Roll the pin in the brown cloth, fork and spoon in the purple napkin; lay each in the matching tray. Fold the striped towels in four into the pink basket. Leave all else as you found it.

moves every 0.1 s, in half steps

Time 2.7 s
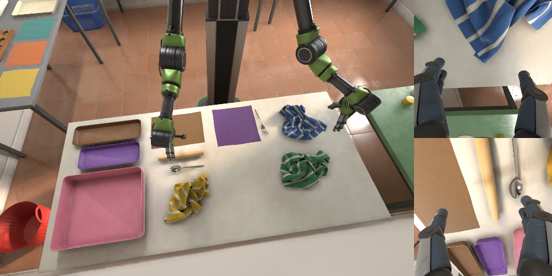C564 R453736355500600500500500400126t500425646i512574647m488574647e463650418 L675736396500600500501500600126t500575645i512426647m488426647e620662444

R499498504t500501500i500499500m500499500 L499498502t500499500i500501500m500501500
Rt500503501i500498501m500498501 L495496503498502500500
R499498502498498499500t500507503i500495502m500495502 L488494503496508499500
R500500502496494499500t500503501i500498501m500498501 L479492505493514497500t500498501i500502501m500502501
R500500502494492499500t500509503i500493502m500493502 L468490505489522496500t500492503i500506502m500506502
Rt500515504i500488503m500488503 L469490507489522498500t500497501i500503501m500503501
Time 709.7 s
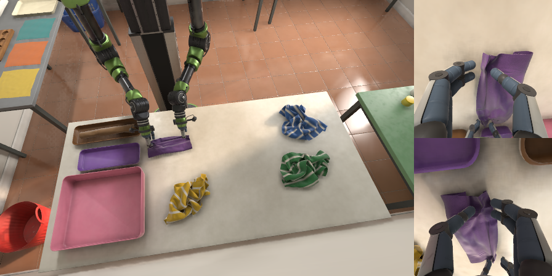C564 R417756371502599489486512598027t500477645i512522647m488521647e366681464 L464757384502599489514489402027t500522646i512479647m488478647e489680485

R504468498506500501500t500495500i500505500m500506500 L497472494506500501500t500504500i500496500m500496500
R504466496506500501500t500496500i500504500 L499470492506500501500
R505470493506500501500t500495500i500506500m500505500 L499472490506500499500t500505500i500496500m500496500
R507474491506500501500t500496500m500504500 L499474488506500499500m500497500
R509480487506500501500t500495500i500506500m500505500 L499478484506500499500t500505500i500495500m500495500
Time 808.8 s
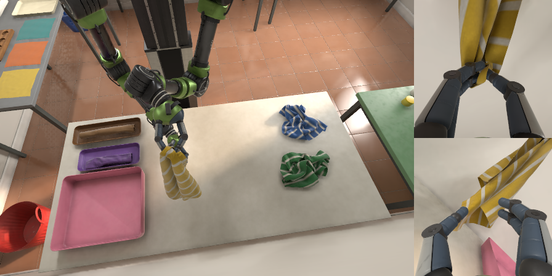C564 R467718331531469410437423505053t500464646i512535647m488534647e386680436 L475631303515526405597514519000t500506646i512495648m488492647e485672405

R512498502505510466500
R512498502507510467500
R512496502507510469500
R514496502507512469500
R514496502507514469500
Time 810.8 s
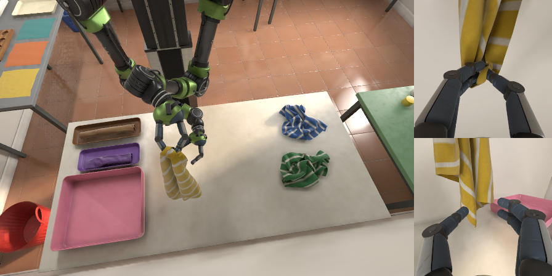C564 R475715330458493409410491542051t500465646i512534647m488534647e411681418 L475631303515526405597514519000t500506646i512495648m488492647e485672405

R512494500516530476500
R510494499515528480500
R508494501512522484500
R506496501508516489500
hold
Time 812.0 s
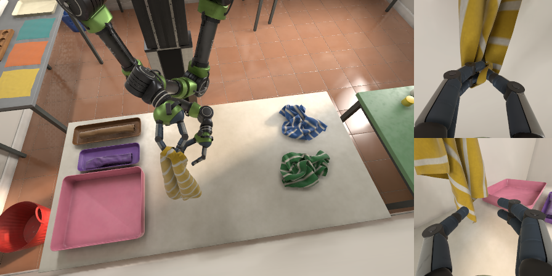C564 R476715329440512421421500561051t500465646i512534647m488534647e421679414 L475631303515526405597514519000t500506646i512495648m488492647e486672405

hold
hold
Rt500501500i500499500m500499500
R500496500500496498500
R498494500501490496500t500502499i500498499
R496490499499480494500t500501500
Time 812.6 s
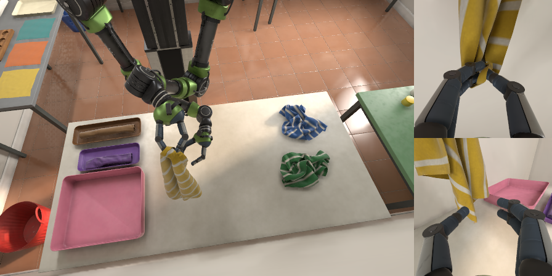C564 R476714329442512420419501559050t500466646i512533647m488533647e419679415 L476631303515526405597514519000t500506646i512495648m488492647e486672405

R494488499499472492500t500501500m500498500
R494484499499468492500
R494482499499466494500
R494480499499466494500t500501500i500499501
R496480499499466496500i500500501
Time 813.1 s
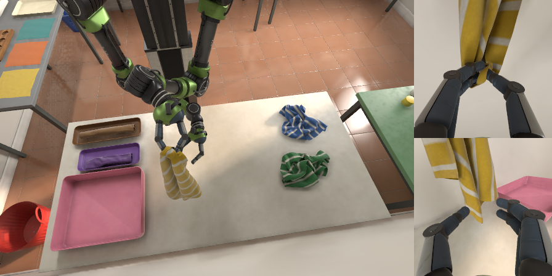C564 R476711328463515408408506538047t500467646i512531647m488532647e405681420 L475631303515526405597514519000t500506646i512495648m488492647e486672405

R496482497498468498500t500504499i500498500m500496499
R496482497498470498500t500501500i500499500m500499500
R494482497498470500500t500504499i500496499m500496499
R494482497498472500500t500501500i500499500m500499500
R494482497498472500500i500499500
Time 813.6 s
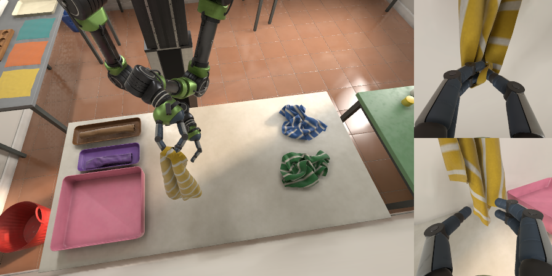C564 R475708327485515402402507517041t500470645i512529646m488529646e394681425 L475631303515526405597514519000t500506646i512495648m488492647e486672405

R496482497498472500500
R496482497498474502500i500499500
R496482497498474502500
R497482495498476502500t500504499i500497499m500497499
R497482495498476502500t500502500i500498500m500498500
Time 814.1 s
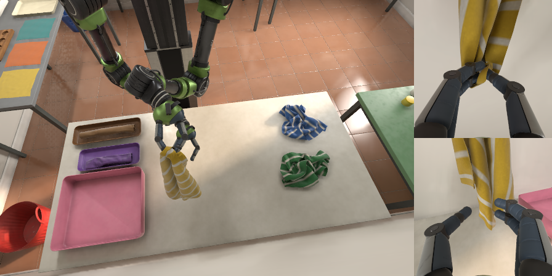C564 R475704326503514401400506498039t500472645i512528646m488528646e388681431 L475631303515526405597514519000t500506646i512495648m488492647e486672405

R497482495497478504500t500503500i500497500m500497500
R496482497497478504500t500500501i500499501m500499501
R496480497497478504500t500502500i500498500m500498500
R496480497499478504500t500500501i500499500m500499500
R497482495499478504500
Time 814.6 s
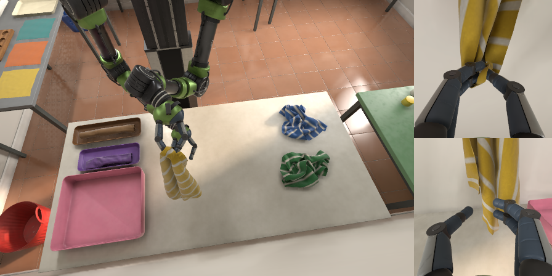C564 R474701325518513402402504483035t500473645i512526647m488526647e386680435 L475631303515526405597514519000t500506646i512495648m488492647e486672405

R497482495497478504500t500501500m500499500
R497482495497480504500t500501500
R496482497497480504500
R498486498497484504500
R498490500497488504500
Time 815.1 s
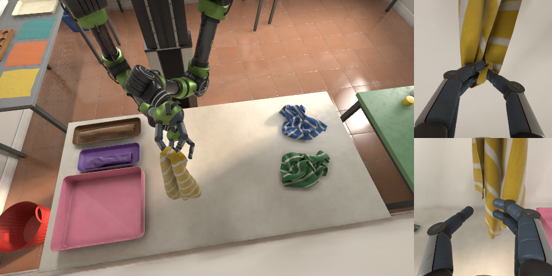C564 R474697323532512406405501467034t500474646i512526647m488525647e387680438 L475631303515526405597514519000t500506646i512495648m488492647e486672405

R500494500
hold
hold
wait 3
R504498503
hold
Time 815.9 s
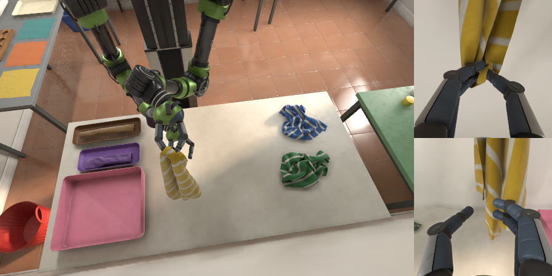C564 R474697323534512407406500466034t500474646i512526647m488525647e388680438 L475631303515526405597514519000t500506646i512495648m488492647e486672405

hold
hold
R504498503498504498500i500499500
R508498501496508497500t500501500i500499500
R514498500495516495500i500498500m500499500
R519498497495522495500i500499500m500499500
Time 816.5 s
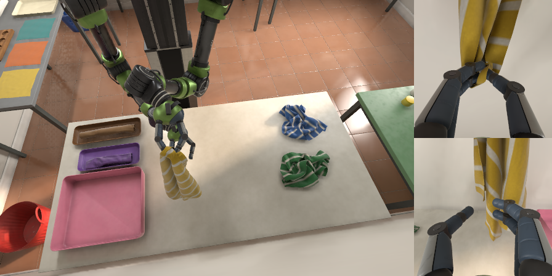C564 R475697323530510405405501470033t500475646i512525647m488525647e388680437 L475631303515526405597514519000t500506646i512495648m488492647e486672405

R523498495495526495500t500504499i500497500m500497500
R523496491494528497500t500502500
R522496489494526497500t500505499i500497500m500497500
R520496487498526500500t500501500
R518496486500522502500t500503499i500498499m500497499
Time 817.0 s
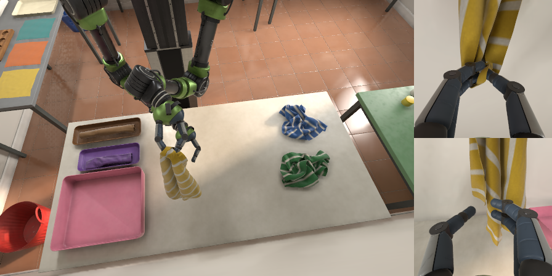C564 R479696320512506401401503488026t500479645i512521646m488521646e391681430 L475631303515526405597514519000t500506646i512495648m488492647e485672405

R516498484501520504500t500499500i500501500m500500501
R515498482503514505500t500503500i500498500m500498500
R513500482503510505500t500500501i500499501m500500501
R509498477502508502500t500502500i500498500m500497499
R508498475t500499500i500499500m500500499
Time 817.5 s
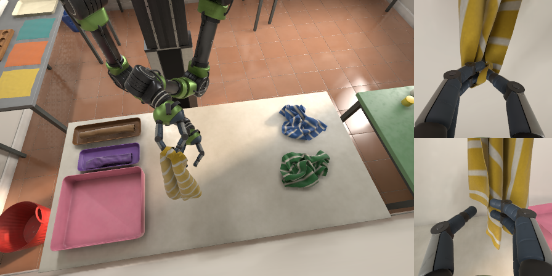C564 R482696316501508400400500499023t500480645i512520647m488520647e396682425 L475631303515526405597514519000t500506646i512495648m488492647e485672405

R506496471t500499500m500500499
R507496469500502500500m500501500
R507498467
R507498467500500500500
R506500473500498500500
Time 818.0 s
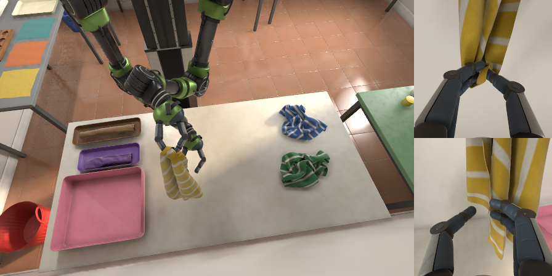C564 R483695309499508400400500501023t500479645i512520646m488520646e401682421 L475631303515526405597514519000t500506646i512495648m488492647e486672405

R505500480
R501498490
hold
hold
hold
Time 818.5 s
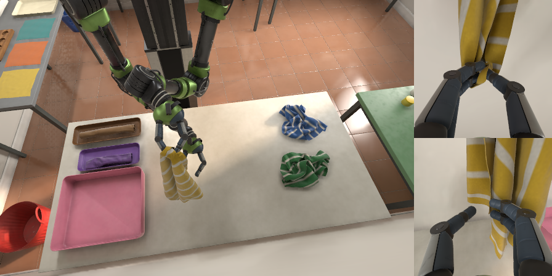C564 R483695306500508400400500500023t500479645i512520646m488520646e403682420 L475631303515526405597514519000t500506646i512495648m488492647e486672405

hold
hold
hold
hold
hold
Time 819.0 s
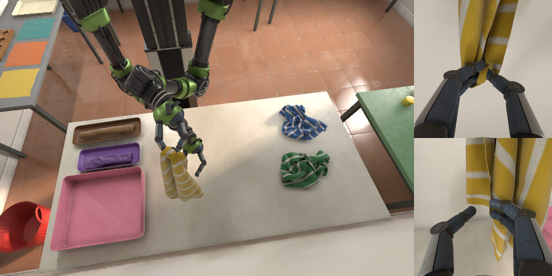C564 R483695306500508400400500500023t500479645i512520646m488520646e403682420 L475631303515526405597514519000t500506646i512495648m488492647e486672405

hold
hold
hold
hold
hold
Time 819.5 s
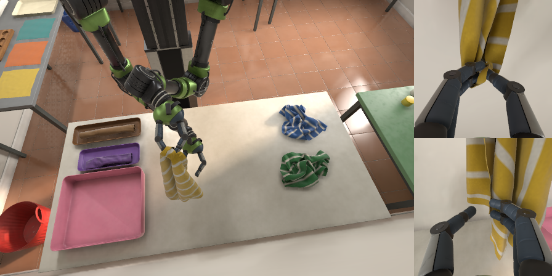C564 R483695306500508400400500500023t500479645i512520646m488520646e403682420 L475631303515526405597514519000t500506646i512495648m488492647e486672405

hold
hold
hold
R501500506 L500498502500500498500
R503500510500502500500t500499500i500501500m500501500 L500498502503502492500
R501500518502504500500 L500498502504504486500
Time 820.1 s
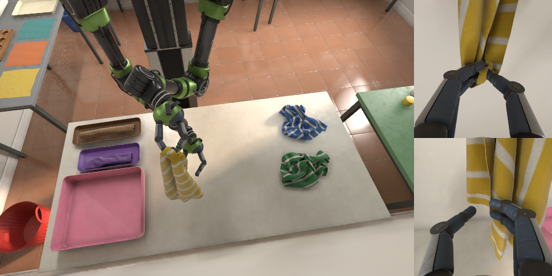C564 R484696307500508400400500500024t500479645i512520646m488520646e402682420 L475631303515527405597513519000t500506646i512495648m488492647e485672405

R501498524502506502500 L499498504503506482500
R502498529502506502500i500501500 L501498504501508478500
R501498533500506502500t500499500i500501500m500501500 L501498504501508476500
R501498533500508500500 L502498502503508476500
R501500533500508500500t500499500i500501500 L500498502503508476500
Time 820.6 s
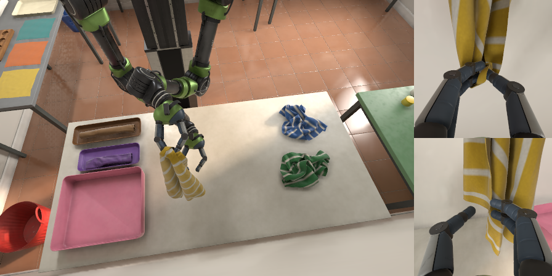C564 R484696312495508400400499505026t500478645i512521647m488521646e401682421 L475630303514527405599497514000t500505646i512495648m488492647e487673407

R501498533500508500500 L500498502504508474500
R501500533500508500500t500499500i500501500m500501500 L500498502504508474500
R501498533498508500500 L500498502502508474500
R501498533498508500500t500499500i500501500 L500498502502508474500
R501500533498508498500m500501500 L500500502504506474500
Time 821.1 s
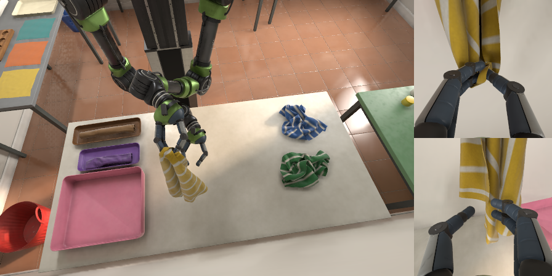C564 R484696318489508401401499511028t500477645i512522647m488522646e400682422 L475630303513526404597478508000t500505646i512495648m488492647e488675409

R502500531498508498500 L502498502503506476500
R501500524 L500498502503504480500
R499498518498504500500 L500498502502504486500
L499498504501502492500
hold
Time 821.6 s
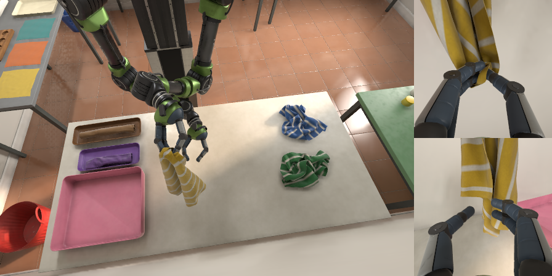C564 R484696323486507401401500514029t500476645i512523647m488523646e400682422 L475630303514527405594466504000t500505646i512495648m488492647e489675410

hold
hold
hold
hold
hold
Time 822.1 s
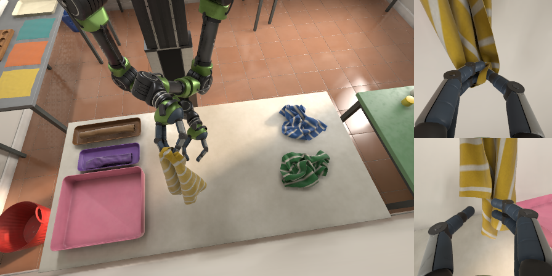C564 R484696323486507401401500515029t500476645i512523647m488523646e400682422 L475630303514527405594465504000t500505646i512495648m488492647e489675410

hold
hold
hold
hold
hold
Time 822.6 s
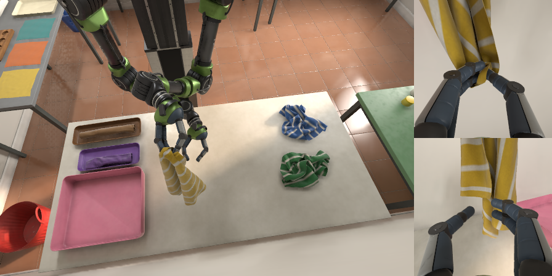C564 R484696323486507401401500515029t500476645i512523647m488523646e400682422 L475630303514527405594465504000t500505646i512495648m488492647e489675411

hold
hold
hold
hold
hold
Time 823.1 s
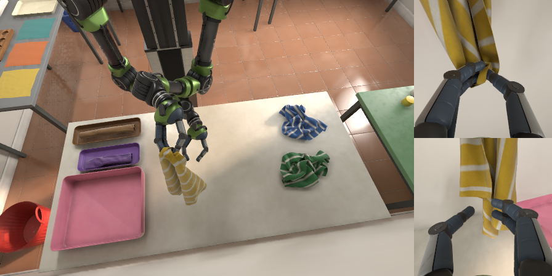C564 R484696323486507401401500515029t500476645i512523647m488523646e400682422 L475630303514527405594465504000t500505646i512495648m488492647e489675410

hold
hold
hold
hold
R494498499496496497500
R486496496495488495500i500499500
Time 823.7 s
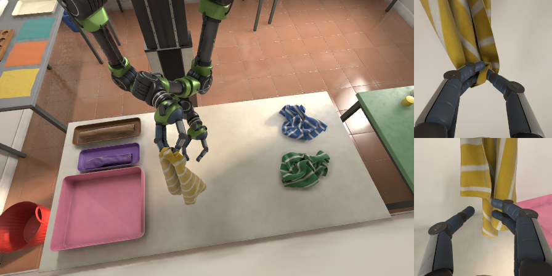C564 R484695323486507401401500514029t500476645i512523647m488523646e399682423 L475630303514527405594465504000t500505646i512495648m488492647e489675410

R475494490493480493500t500504499i500497499m500498499
R469492487493472493500t500502500i500498500m500498500
R466492483494468497500t500503499i500497499m500498500
R468492481498470500500t500501501i500498501
R475494480501474504500t500502500i500499500
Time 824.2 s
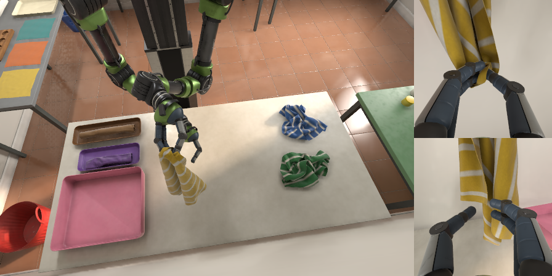C564 R478694319505503400400504495024t500479645i512520646m488521646e392681429 L475630303514527405594465504000t500505646i512495648m488492647e489675411

R481494479505480507500t500506498i500496499m500496499
R487494478505486507500t500501500i500499500m500500501
R493496477505492507500t500504499i500496499m500497499
R499496476t500498502i500500501m500499501
R506496475t500502500i500498500m500497500
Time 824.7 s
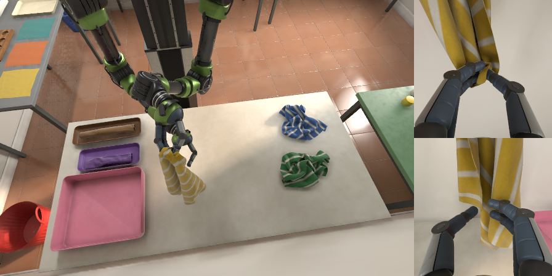C564 R476693315515506401401501485018t500483645i512517646m488519646e392681430 L475630303514527405594465504000t500505646i512495648m488492647e489675410

R512498475t500498501i500501501m500499501
R520498475i500501500
R524500473
R528498474
R526498477
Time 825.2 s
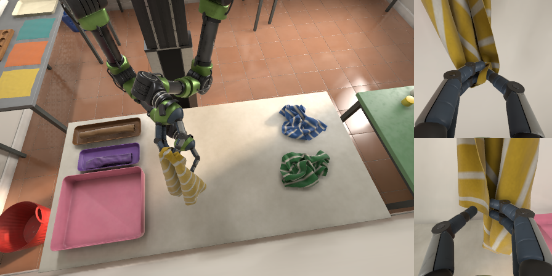C564 R479693308515507401401500485020t500481646i512518646m488518647e397682425 L475630303514527405594465504000t500505646i512495648m488492647e489675410

R520498485
hold
R506498499
hold
hold
